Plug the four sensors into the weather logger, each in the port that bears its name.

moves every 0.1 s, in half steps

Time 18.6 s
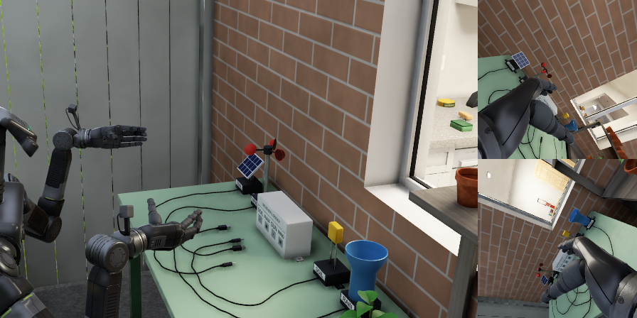C520 R467659595511484598597523493096t515488623i521606624m504606625r487607622l472604602e425738534 L417660733576484437435494424096t515512623i521394624m504394625r487393622l472396602e344742728

R499498499 L499498499
R497494497e497492489 L497494497
R497482497e489476469 L497482497e490484501
R496468496501500499500e480458455 L494466497501500499500e482468501
R494456497e476444453 L494454497e480456500
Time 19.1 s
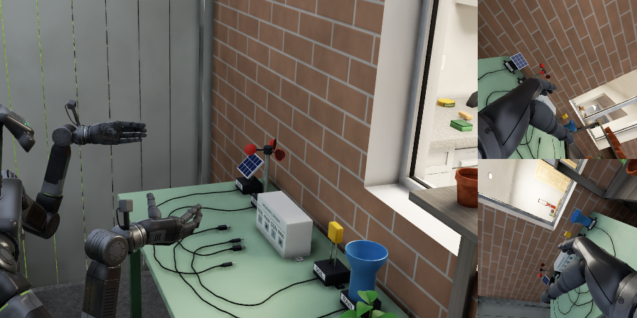C520 R466654594510483598597522494096t515488623i521606624m504606625r487607622l472604602e423733528 L417656733576484437435495424096t515512623i521394624m504394625r487393622l472396602e343738728

R494448497e480434457 L494446497e483446503
R497442497e486428463 L499442499e486442506
R500448497e486434472 L500448500e486446503
R501454499e485442479 L501454499e489452497
R500458500e483446483 L501458499e490454496
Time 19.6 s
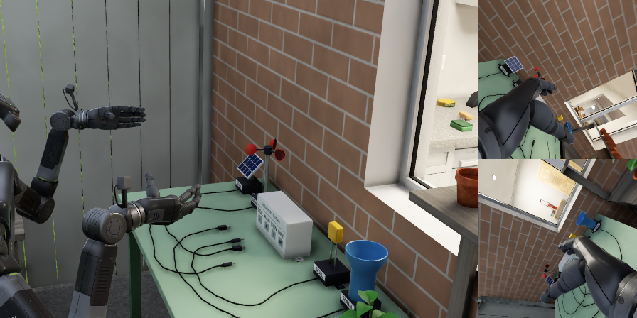C520 R466641594510483598597522494096t515488623i521606624m504606625r487607622l472604602e419717520 L416643733576484437435495424096t515512623i521394624m504394625r487393622l472396602e339724729

R500456500e486446483 L501456499e490454496
R501456499e486446483 L501456499e490454499
R501460499e486450486 L500458500e492456497
R501460499e486450486 L500458500e492456497
R501458499e489446486 L501458499e492454497
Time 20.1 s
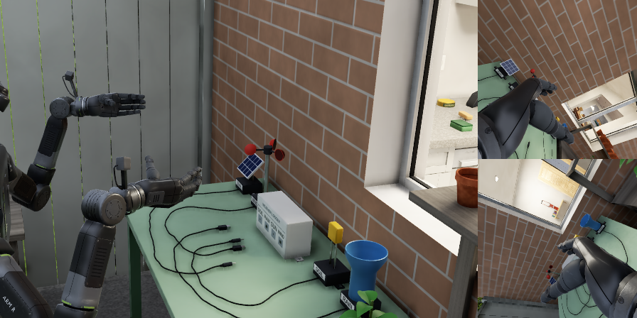C520 R466631594510483598597522494096t515488623i521606624m504606625r487607622l472604602e415703516 L417632733576484437435495424096t515512623i521394624m504394625r487393622l472396602e337713728

R501456499e490444484 L501456499e493452499
R501458499e490446484 L501458499e493454499
R501462499e490448484 L501460499e493456499
R501460499e490446484 L503460500e492456500
R501466499499500501500e486450483 L501466501e490460496
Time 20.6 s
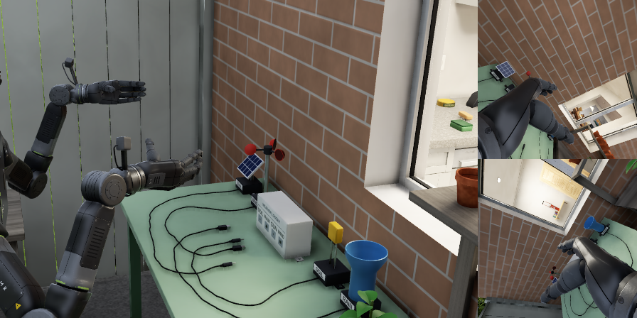C520 R466620594510483598597522494096t515488623i521606624m504606625r487607622l472604602e413689512 L417622733576484437435495424096t515512623i521394624m504394625r487393622l472396602e335701728

R501480499e485460482 L500478500e490472493
Re487476484 Le493486496
R500498500 L500498497499500501500
hold
hold
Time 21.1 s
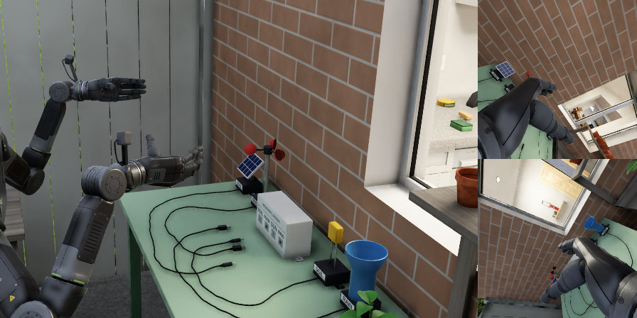C520 R467619594511484598597523493096t515488623i521606624m504606625r487607622l472604602e411684509 L417620733576484437435494424096t515512623i521394624m504394625r487393622l472396602e333697727

hold
B501499499
B505496494
L501496499 B511489484
B519481472
B526473461
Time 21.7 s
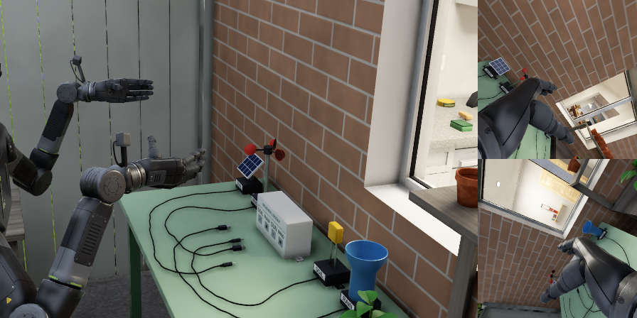C520 R469618587515484598597522489096t515488623i521606624m504606625r487607622l472604602e412684503 L426620728573484433432494427096t515512623i521394624m504394625r487393622l472396602e344697725

B533466452
B538460445
B542456439
B544453434
B545451431
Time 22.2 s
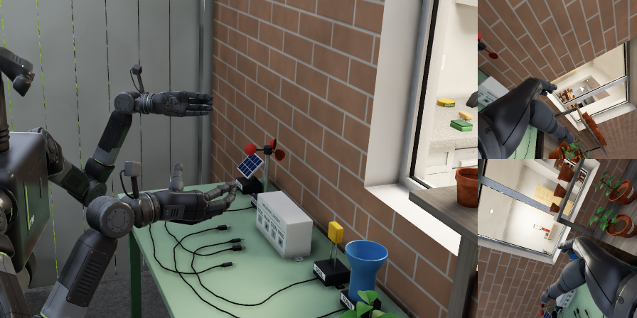C520 R488619542535484592592523469096t515488623i521606624m504606625r487607622l472604602e412684474 L476620689557484419418494443096t515512623i521394624m504394625r487393622l472396602e393697704

B545451431
B545451431
B544453433
B540457439
B537461446
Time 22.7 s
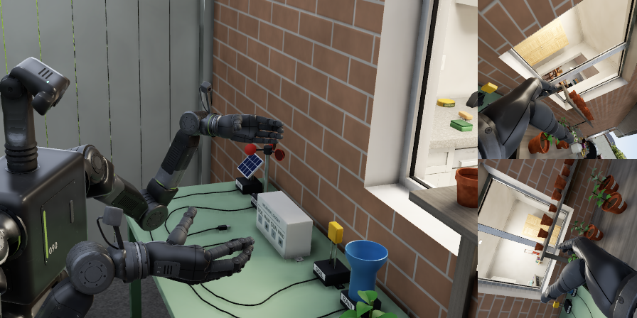C520 R495619487557484581582523447096t515488623i521606624m504606625r487607622l472604602e404684440 L520620633535484408406494465096t515512623i521394624m504394625r487393622l472396602e443697668

B531468455
B525475464
B517482474
B510489484
hold
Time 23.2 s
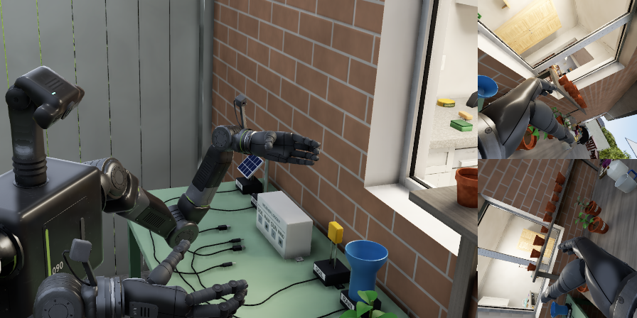C520 R493619460566484573575523437096t515488623i521606624m504606625r487607622l472604602e398684424 L535620601524484404403494477096t515512623i521394624m504394625r487393622l472396602e464697646

hold
hold
hold
hold
hold
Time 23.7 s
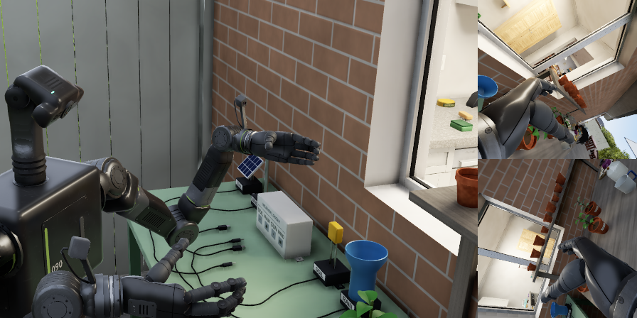C520 R493619461566484573574523437096t515488623i521606624m504606625r487607622l472604602e398684425 L535620602524484404403494477096t515512623i521394624m504394625r487393622l472396602e464697646

hold
hold
hold
hold
Li499500500m500513500r500505501
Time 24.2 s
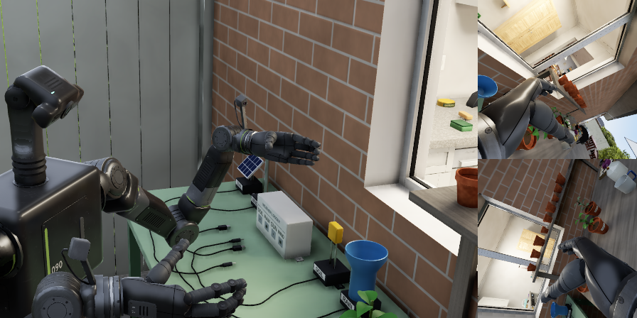C520 R493619461566484573574523437096t515488623i521606624m504606625r487607622l472604602e398684425 L535620602524484404403494477096t515512623i521394624m504394625r487393622l472396602e464697646

Li496500500m500539491r500528499l501515506
Li495500500m501556468r501560478l505546502
Li495500500m502546454r502558452l507563477
Lm502522460r504533448l506547454
Lr502507467l504518458
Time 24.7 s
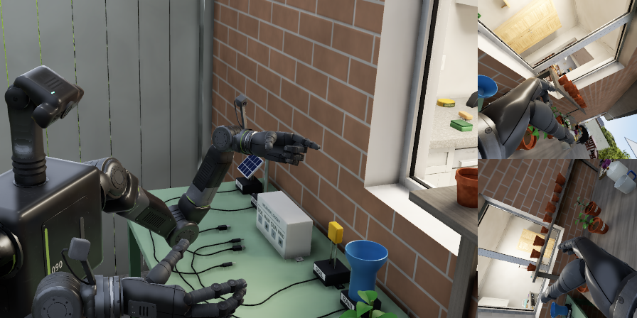C520 R493619460566484573574523437096t515488623i521606624m504606625r487607622l472604602e398684425 L535620602524484404403494477072t515512623i515395624m506456581r490460578l478461582e464697646

Li500499500l500500480
Lr500500498l501500496
Lr500500499l501500498
L499506504500498503500t500496501i500504501l500500497
L498530518503490508500t500491501i500508501
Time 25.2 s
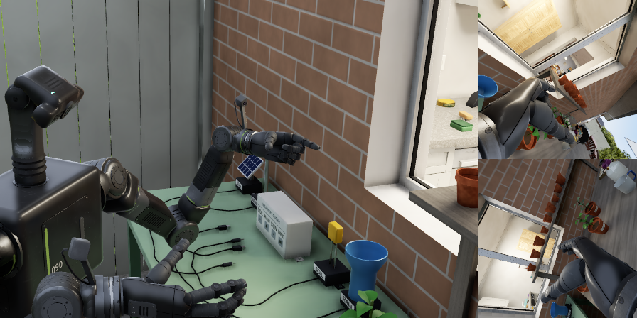C520 R493619460566484573574523437096t515488623i521606624m504606625r487607622l472604602e398684425 L535620602524484404403494477072t515512623i515395624m506456574r490460566l479462561e463697646

L498554530504482518500t500489501i500512501
L497566540504478527500t500487500i500508499
L494568542501478530500t500488500
L493572544503478531500t500487500i500506499
L494576545503478531500t500487500i500511500
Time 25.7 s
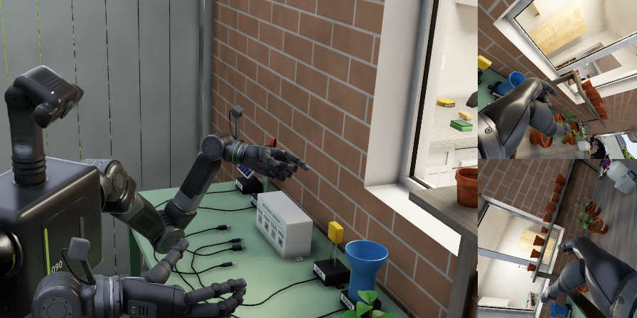C520 R493619461566484573574523437096t515488623i521606624m504606625r487607622l472604602e398684425 L535637612543494410412474460044t515492624i515411625m506456574r490459566l478461559e453703648

L491578548504476530500t500488500i500513500
L488578551506474528500t500490500i500513500
L484578552508472528500t500491500i500512500
L481578552508472528500t500499500i500501500
L480578554507472527500t501489498i501513498m500500498r500500499l501499499
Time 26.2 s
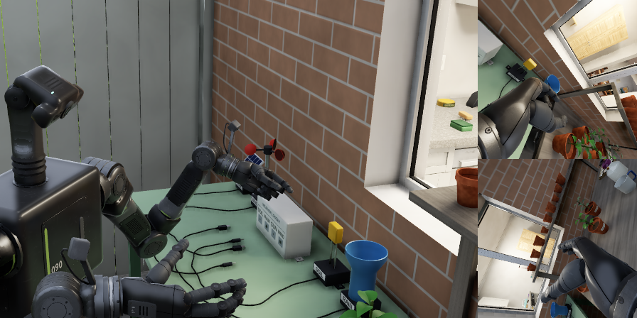C520 R493619460566484573574523437096t515488623i521606624m504606625r487607622l472604602e398684425 L532658626562512423433456440020t515478624i515429625m506456574r490459566l478461559e440707649

L478576555508472525500t500499500i500503500m499500500r500501500l501500500
L477578556510472524500t500497500
L474576556511472523500t500487497i501511497m500500499r500500499l500500499
L471574556513470524500t499502500i499499500m501500500r500500499l500500499
L469574559514468523500t499503501m500500501r500499500l500500501
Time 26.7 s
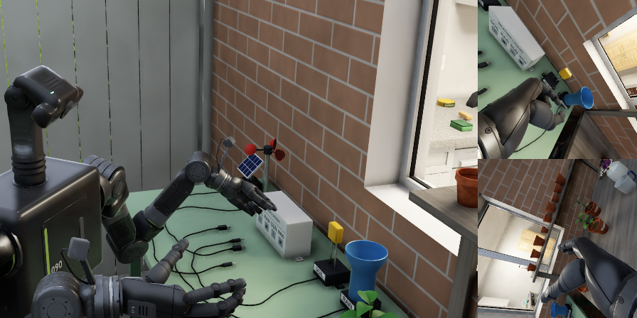C520 R493619461566484573574523437096t515488623i521606624m504606625r487607622l472604602e398684425 L526679641575532442461451422005t515467623i516439624m506456573r490460565l479461558e428711647

L467572561515468521500i499493502r500500501l500500501
L464572561515470521500t500502501e448506493
L463568559517470520500e449502494
L460568562518470518500
L460566562521470516500
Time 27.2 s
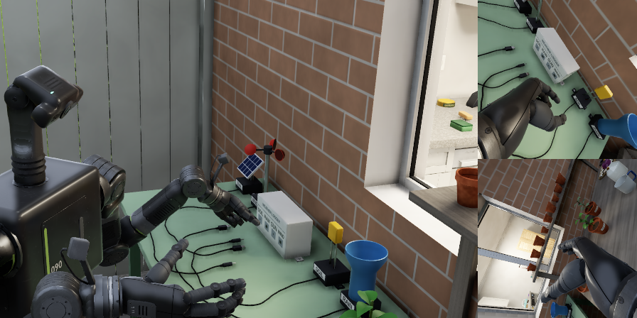C520 R493619461566484573574523437096t515488623i521606624m504606625r487607622l472604602e398684425 L517698659580552469492459409015t515474625i515432626m506456575r490460566l479461559e415712644

L457562562523470514500
L456560563523472514500
L454556562524472513500e456502481
L454548559528474509500
L454544556531476509500
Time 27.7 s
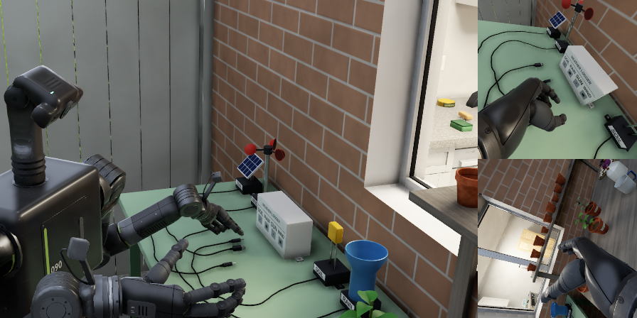C520 R492619461566484573574523437096t515488623i521606624m504606625r487607622l472604602e398684425 L505714676577563501518479404015t515474625i515432626m506456575r490460566l479461559e403713639

L456542555530478507500
L462542549525480506500
L469538539518484507500e480504480
L479528527511488506500e490500490
L491514514
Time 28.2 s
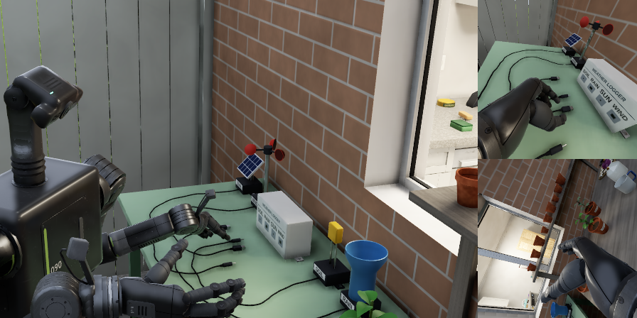C520 R492619460566484573574523437096t515488623i521606624m504606625r487607622l472604602e398684425 L495723688571565525534500406015t515474625i515432626m506456575r490460566l479461559e397715633

hold
hold
hold
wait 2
L504498499
hold
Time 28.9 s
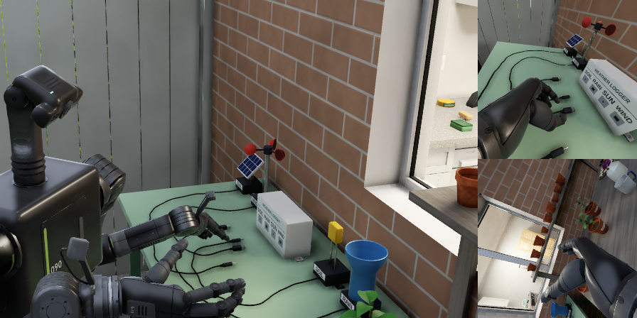C520 R492619460566484573574523437096t515488623i521606624m504606625r487607622l472604602e398684425 L495724689571565526535500406015t515474625i515432626m506456575r490460566l479461559e397715632

hold
hold
L513512510497498506500
L527524521496496513500
L538536530494494517500
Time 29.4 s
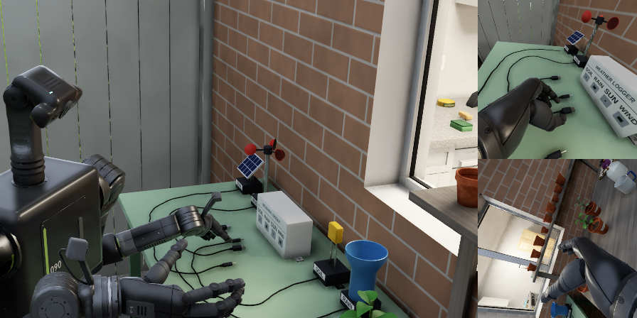C520 R492619460566484573574523437096t515488623i521606624m504606625r487607622l472604602e398684425 L498727692567569526536500407015t515474625i515432626m506456575r490460566l479461559e401715634

L538542530494494517500
L531544526494496514500e544498521
L521542516494498511500e530498516
L511534509e517500506
L506526503e508504497
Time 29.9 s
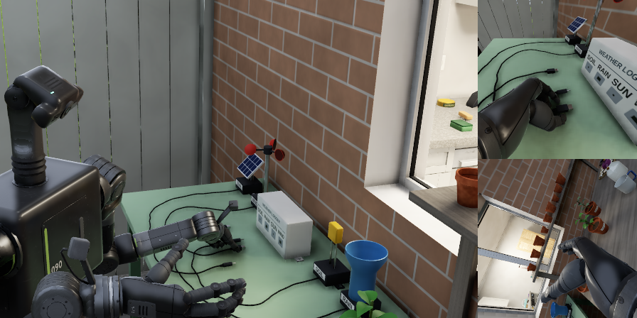C520 R493619461566484573574523437096t515488623i521606624m504606625r487607622l472604602e398684425 L504738697559577525539500408015t515474625i515432626m506456575r490460566l479461559e411715638

L503512500e503502497
Le501500499
hold
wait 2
Lt499494500i500505500
hold
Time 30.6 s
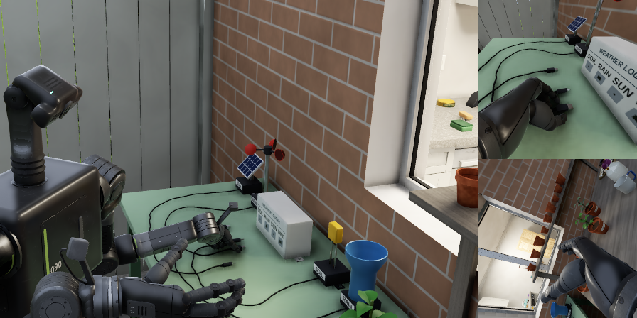C520 R492619460566484573574523437096t515488623i521606624m504606625r487607622l472604602e398684425 L504739697560576525539500408014t516473625i515433626m506456575r490460566l479461559e411715638

L501504499t499494500i500506500
Lt499494500i500507500
Lt499494500i500507500
Lt499494499i501507499
Lt499494498i501507498m500500499
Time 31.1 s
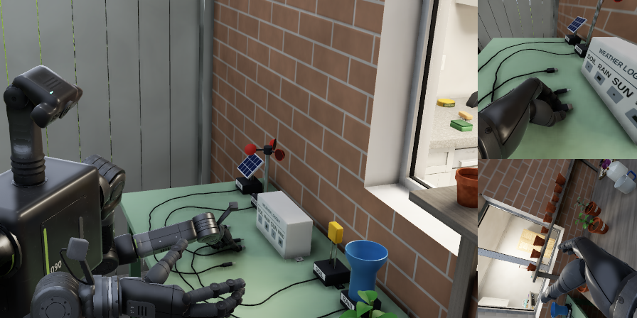C520 R492619460566484573574523437096t515488623i521606624m504606625r487607622l472604602e398684425 L504739697560576525539500408004t516467625i516439627m506456575r490460566l479461559e411715638

Lt500486495i502515495m500500497r500500498l500499498
Lt501478491i504522490r500500497l501500497
Lt501476490i504524489m500500497l501499497
L501498499t501476491m500500497r500500497l501499498
L504488499m500500497r500500497l500500498
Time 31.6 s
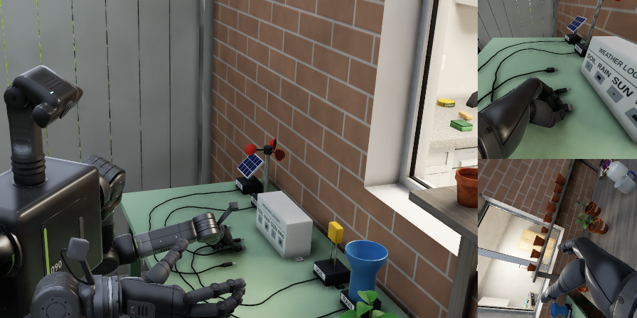C520 R492619460566484573574523437096t515488623i521606624m504606625r487607622l472604602e398684425 L504739697559577525539500408002t516466624i518441626m506456570r490460562l479460556e411716638

L508474497t502477491m501500497r500500497l500500498
L516460493t503483494i501517494m501500497r500500497l500500498
L527456485501498501500t503489497i500511497m500500497r500500497l500499498
L545460475t503488497m500500497l500499498e548498512
L561470468i501512496m500500497r500499498l500499498e559500509
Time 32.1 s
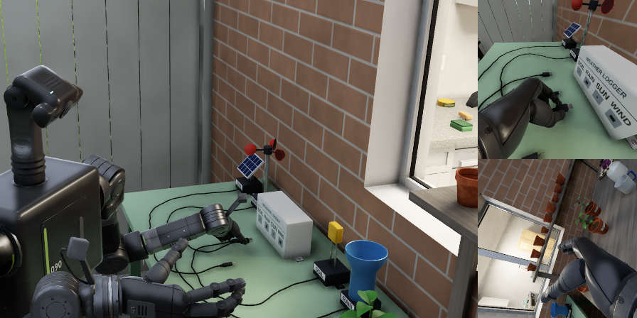C520 R492619461566484573574523437096t515488623i521606624m504606625r487607622l472604602e398684425 L511730693559577526539500408003t516466625i516440626m506456565r491460558l479459553e418715640

L568484464m500500497l500499498e565502500
L568494466500498500500e567502493
L562500475i501512496m500499499r499499499e561498493
L551502489
L537504500
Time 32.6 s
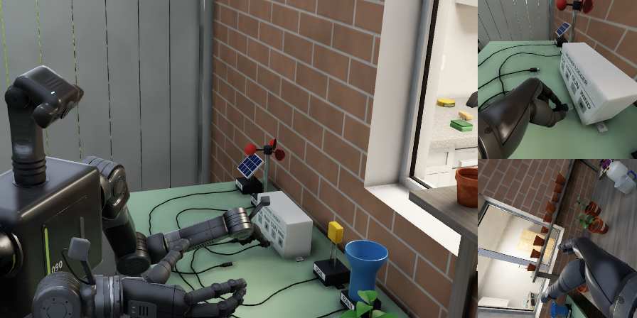C520 R493619460566484573574523437096t515488623i521606624m504606625r487607622l472604602e398684425 L526729687558577526540500409004t516466625i515440626m507455563r490459557l478458551e433715639

L524502504r500498499
hold
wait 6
L499498499
hold
hold
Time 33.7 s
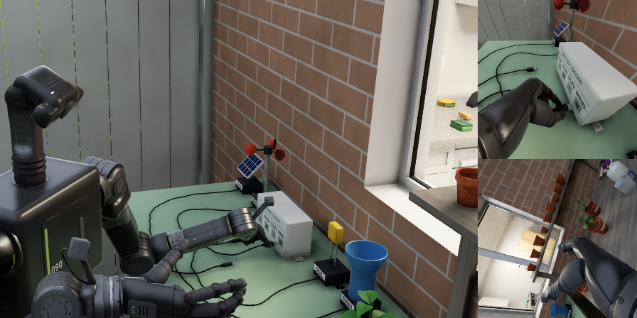C520 R493619461566484573574523437096t515488623i521606624m504606625r487607622l472604602e398684425 L528729688559577526540500408004t516466625i515440626m507455563r490457556l478458551e436715639

hold
L503498500500502500500
L506498503500504500500
L508498506500506500500
L511498506
L513498504
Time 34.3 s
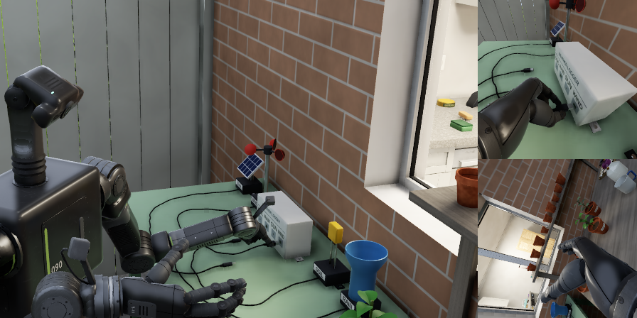C520 R493619461566484573574523437096t515488623i521606624m504606625r487607622l472604602e398684425 L530729689559577524537500407004t516466625i515440626m507455563r490457556l478458551e436714640

L513498501
L513498501
L511498503
L510498501
Lt502486495i502514495
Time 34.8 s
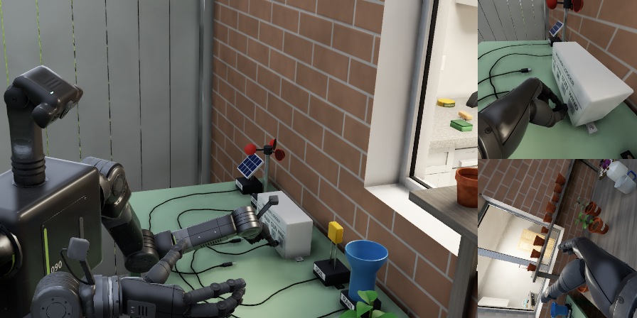C520 R492619460566484573575523437096t515488623i521606624m504606625r487607622l472604602e398684425 L532729689559577524538500407004t515466625i515440626m507455563r490457556l478458551e439714640

Lt503483494i503517494
Lt503481493i503519493
Lt503480493i504521492
Lt504473488i505528487
Lt506465482i508536480
